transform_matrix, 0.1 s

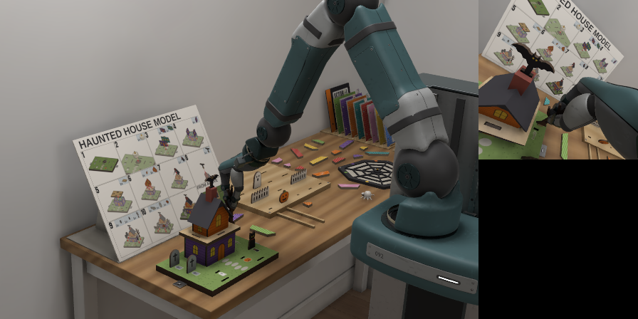R -5 -502 920, 4 -1 -100, -22 -98 0, 0, tips 15 37 124, 21 50 126, 5 53 124. Base. Camera 1234 489 1620, -74 -58 -35, -63 78 3
matrix: 0.974 -0.222 0.044 -0.005 -0.222 -0.975 -0.011 -0.502 0.045 0.001 -0.999 0.920; gripper: 0.000; thumb: 0.015 0.037 0.124; index: 0.021 0.050 0.126; middle: 0.005 0.053 0.124
base: 0.000 0.000 0.000

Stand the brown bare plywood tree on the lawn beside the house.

matrix: 0.968 -0.247 0.052 -0.012 -0.247 -0.969 -0.010 -0.501 0.053 -0.003 -0.999 0.899; thumb: 0.018 0.048 0.121; index: 0.020 0.048 0.124; middle: 0.005 0.051 0.123
